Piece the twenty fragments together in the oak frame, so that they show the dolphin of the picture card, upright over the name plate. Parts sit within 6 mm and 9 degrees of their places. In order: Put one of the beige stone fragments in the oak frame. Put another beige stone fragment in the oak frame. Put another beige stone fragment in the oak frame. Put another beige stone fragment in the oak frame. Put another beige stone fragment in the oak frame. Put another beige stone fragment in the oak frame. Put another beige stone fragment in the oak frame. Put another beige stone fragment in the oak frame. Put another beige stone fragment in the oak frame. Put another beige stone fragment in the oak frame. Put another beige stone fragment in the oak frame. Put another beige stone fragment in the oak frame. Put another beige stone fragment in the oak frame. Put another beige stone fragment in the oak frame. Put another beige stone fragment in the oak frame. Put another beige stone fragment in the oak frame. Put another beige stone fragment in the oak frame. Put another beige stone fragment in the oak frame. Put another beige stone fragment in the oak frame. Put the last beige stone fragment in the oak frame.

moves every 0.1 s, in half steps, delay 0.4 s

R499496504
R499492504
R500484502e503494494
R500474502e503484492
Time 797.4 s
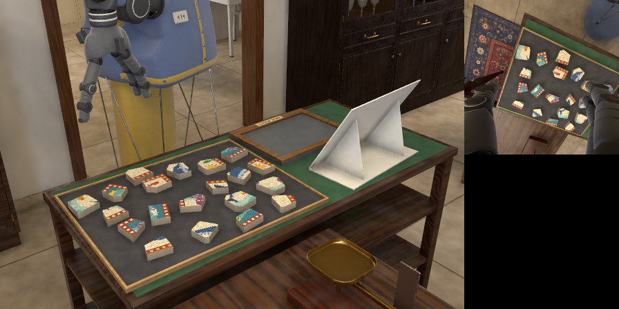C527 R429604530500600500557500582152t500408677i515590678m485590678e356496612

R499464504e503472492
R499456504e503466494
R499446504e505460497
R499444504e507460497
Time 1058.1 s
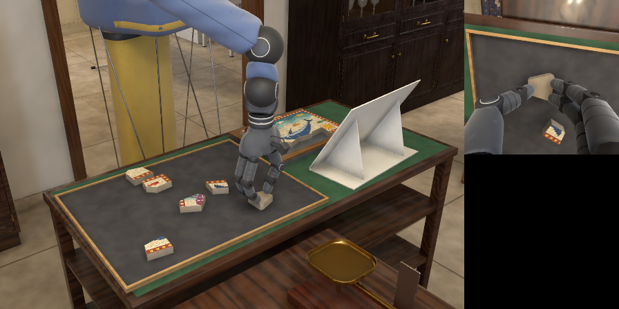C527 R513663523500600500423500437025t500476677i515525678m485523678e428528573

Rt500496500i500502500m500503500
Rt500495500m500504500
Rt500495500i500503500m500504500
Rt500498500
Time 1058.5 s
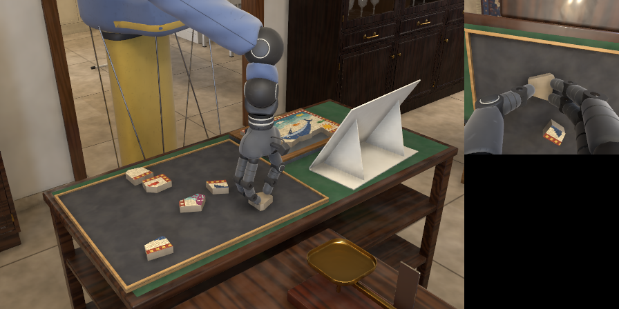C527 R513663523500600500423500437025t500476677i515525678m485523679e428528573

Ri500501500
hold
hold
Rt500493500i500507500m500507500
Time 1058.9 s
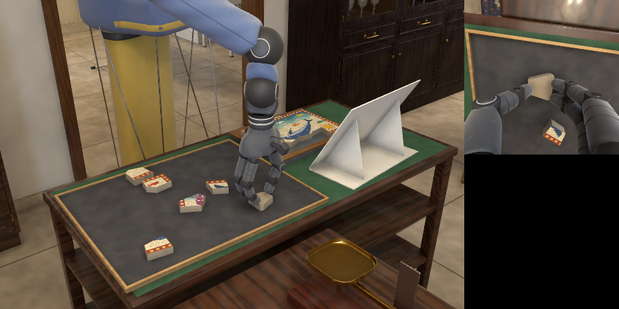C527 R513663523500600500423500437033t500471677i515527678m485527678e428528573

R500496502t500487500i500513500m500513500
R502496502500502500500m500512500
R502496500i500508500
R504496501500504500500
R504496501
R504496501498502500500
R502496500498502500500
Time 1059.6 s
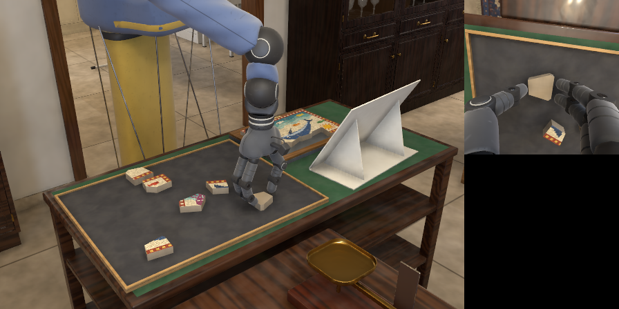C527 R514663523500600500422500437056t500460677i515539678m485539678e428528573

R502496502500502500500
R500498502500502500500
R500502502
R500504502
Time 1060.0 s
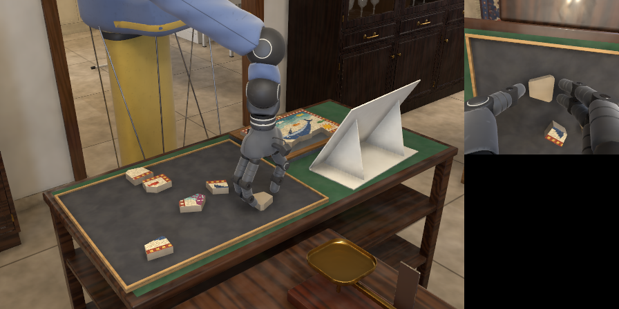C527 R515663523500600500421500439059t500458677i515541678m485540678e429528573

R500506502
R499508504
R499508504
R499506504
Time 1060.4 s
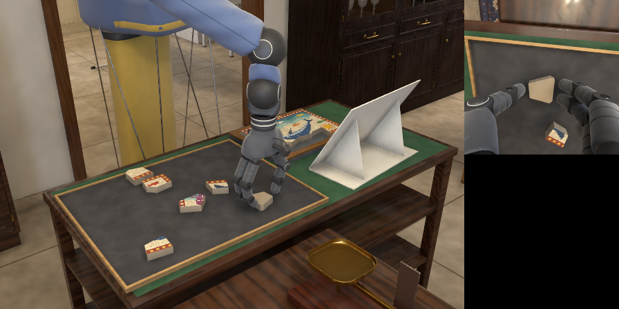C527 R515664522500600500420500440059t500458677i515541678m485540678e430529573

hold
hold
Rt500505500i500496500m500495500
Ri500495500
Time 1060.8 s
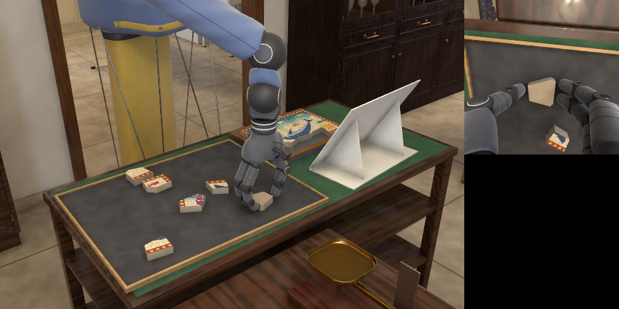C527 R515666522500600500420500440059t500458677i515541678m485540678e430531573

Rt500505500i500495500m500494500
Rt500506500i500495500m500494500
Rt500506500i500495500m500494500
Rt500501500i500495500m500499500
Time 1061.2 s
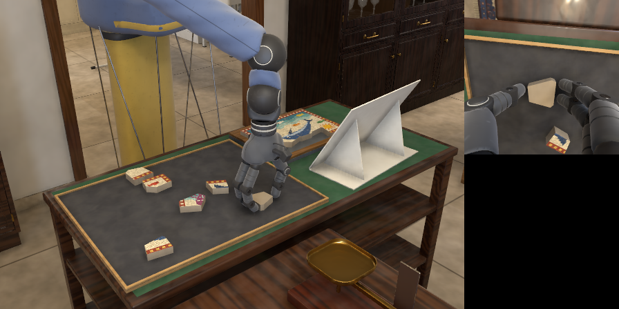C527 R515667522500600500420500440056t500460677i515539678m485538678e430531573

Rt500503499i500498499m500497499
Rt500508498i500495499m500494498
Rt500513497i500493498m500491498
Rt500514496i500491498m500490497
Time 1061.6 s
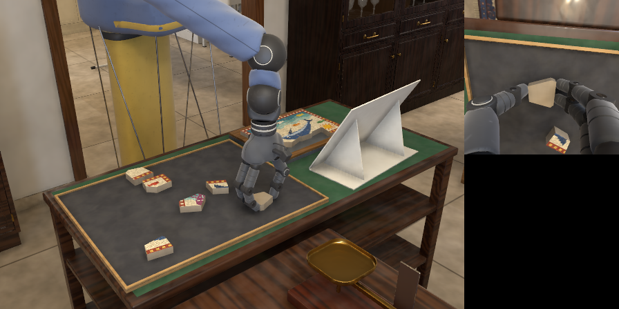C527 R515667522500600500420500440047t500464677i515534679m485534679e430531573

Rm500489498
Ri500490498
hold
Rm500489497
hold
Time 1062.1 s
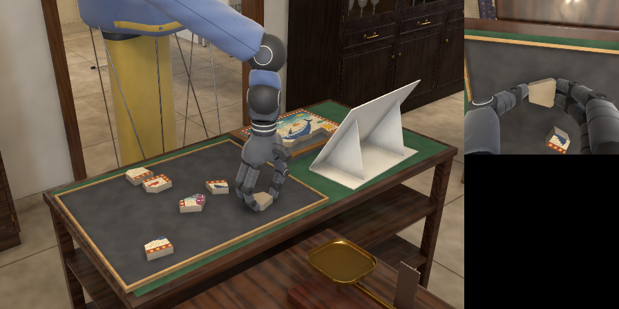C527 R515667522500600500420500440044t500466677i515534678m485533678e430531573

hold
R497492506492502497500
R495488507485504494500
R493486509479504491500
R495486509477504488500
R497486510476506488500
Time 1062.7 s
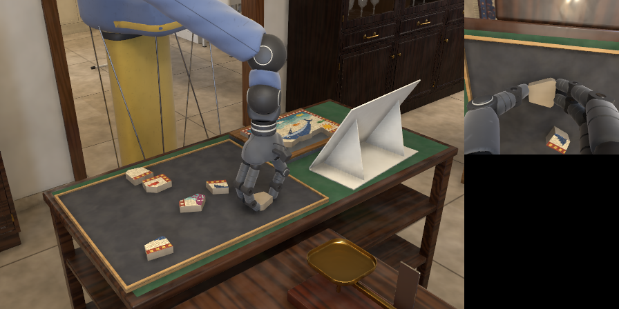C527 R515667522500600499420500440044t500466676i515533678m485533678e428530573

R496490512473508490500
R496492514471506490500
R494494513470506487500e470502495
R494494515468508487500e476504498
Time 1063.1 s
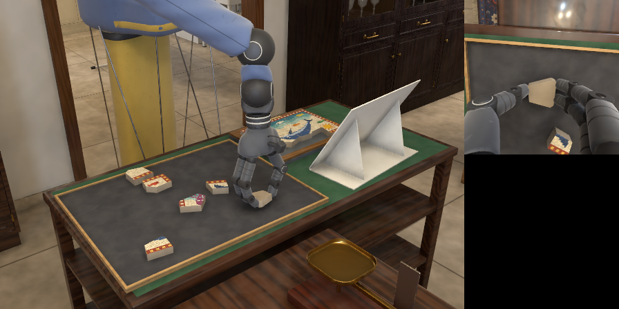C527 R514665523506598483418496443044t500466676i515533678m485533678e417528572

R493494517467508489500
R496494516467508489500e478538501
R498494516465506489500e482542499
R493498517463508490500
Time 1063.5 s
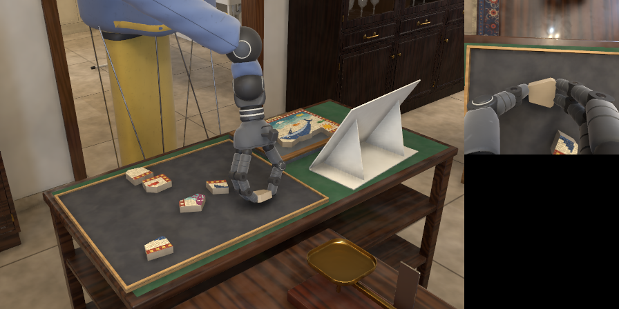C527 R514664525512592462414490449044t500466676i515533678m485533678e410528571

R496498516463508490500
R498500516465508491500
R498500516465508491500
R497502518465508493500
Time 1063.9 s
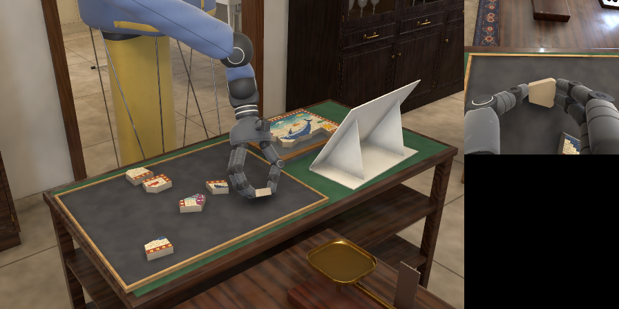C527 R513663527516578439411485457044t500466676i515533678m485533678e407534571

R496502516464506495500
R498502514466506495500
R498504514470508495500
R500506514472506496500
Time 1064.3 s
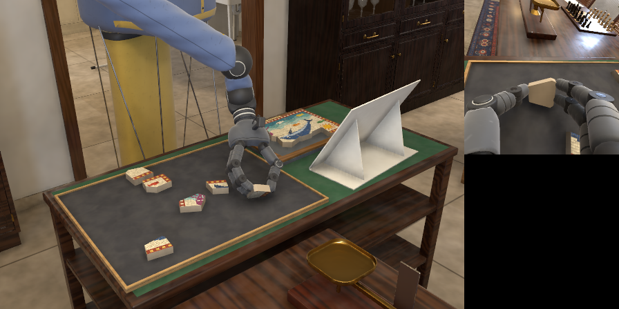C527 R512662529515559421407481468044t500466676i515533678m485533678e414540572

R500506512472506496500
R500506512474506496500
R498508512478504497500
R498504510486502498500
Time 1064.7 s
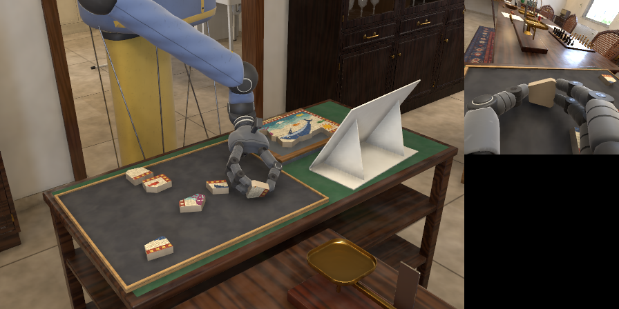C527 R512663531513539409405477477044t500466676i515533678m485533678e420554574

R499500506
R499498504
Rt500509497i500493498m500492498
R499498504t500503499i500498499m500497499
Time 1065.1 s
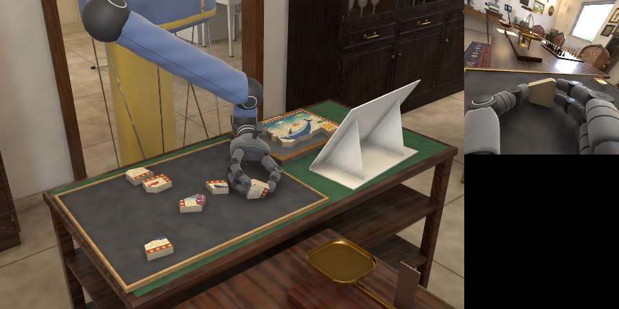C527 R512665533511523403404476484044t500466676i515533678m485533678e419568577

Rt500499500i500501500m500501500
Rt500498500i500502500m500502500
Rt500497500i500503500m500503500
Rt500496500i500505500m500504500
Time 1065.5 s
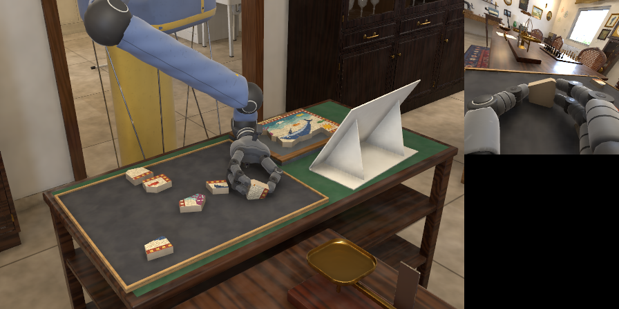C527 R512665533510522403404476484044t500466676i515533678m485533678e420568577

Rt500493500i500506500m500507500
Rt500495500
hold
hold
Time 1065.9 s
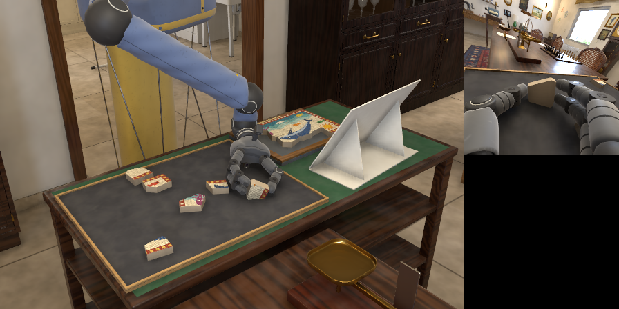C527 R512665533510522403404476484050t500463676i515536678m485535678e420568577

hold
hold
R501486504508500501500
R501474504514500502500
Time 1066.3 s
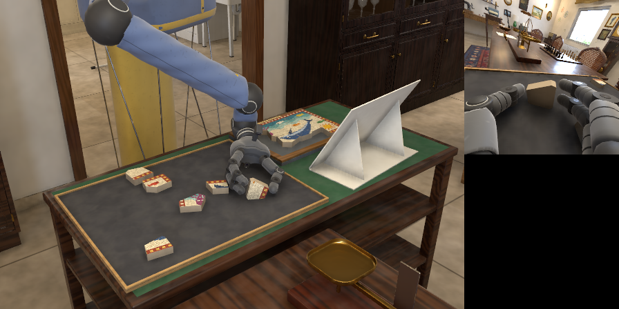C527 R512665533510522403404476484061t500457676i515541678m485541678e420568577

R499458504518500503500
R499448506522500503500
R499442504524502504500
R501446504526500504500t500504500i500496500m500496500
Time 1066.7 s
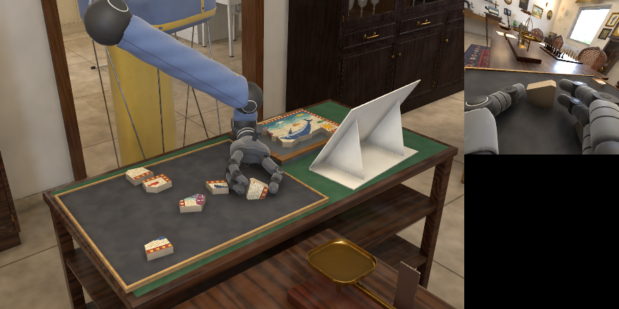C527 R512664533510526404404477483061t500457676i515541678m485541678e417566576

R502458500528500502500t500512500i500488500m500488500
R504466499528502502500t500512500m500488500e479468491
R503480496530504503500t500512500i500488500m500488500
R503486492532504501500t500512500i500488500m500488500
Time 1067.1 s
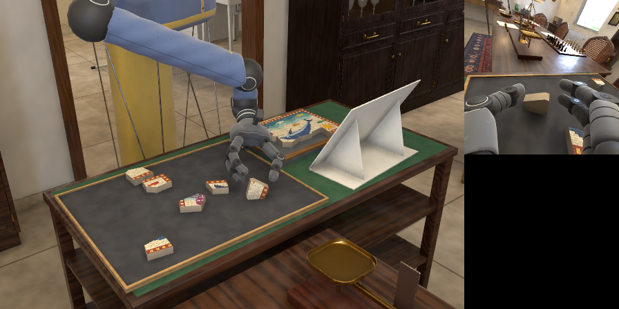C527 R511654533509542410405478480061t500457676i515541678m485541678e408564575

R504490488535504499500t500512500i500488500m500488500
R502492488535506499500t500502500i500499500m500498500
R504492486535506499500t500505499i500496499m500495499
R506492485535506499500t500501500i500499500m500499500
